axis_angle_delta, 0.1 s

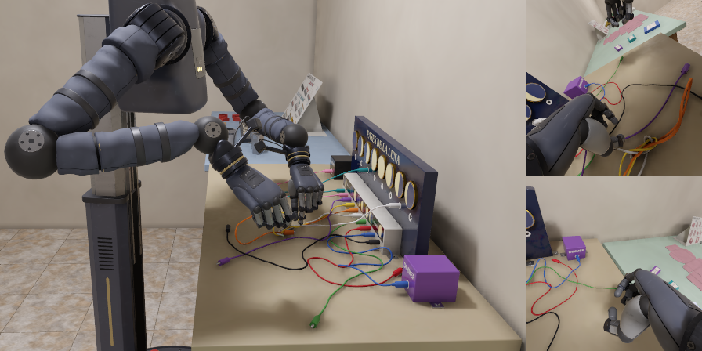R 335 -330 152, 22 26 -94, 77 -64 0, 10, tips 17 29 107, 18 65 107, 7 43 74, -10 40 66, -21 39 59. L 382 -50 61, -3 -14 -99, -39 91 -12, 11, tips 15 -29 124, 15 -65 125, 6 -43 75, -10 -40 66, -21 -39 60. Base. Camera 375 -1306 558, -6 95 -30, 100 8 2

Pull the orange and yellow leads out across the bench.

right position: 0.0 0.0 0.0; gripper: 1.0; thumb: -0.1 0.0 0.0; index: 0.0 0.0 0.0; middle: 0.0 0.0 0.0; ring: 0.0 0.0 0.0; little: 0.0 0.0 -0.1
left position: -0.1 0.0 -0.5; rotation: -0.28 -0.83 -0.48 0.4; gripper: 1.1; thumb: 0.0 0.0 -0.1; index: 0.0 -0.1 0.0; middle: 0.0 0.0 0.0; ring: 0.0 0.0 -0.1; little: 0.1 0.0 0.0
base: 0.0 0.0 0.0
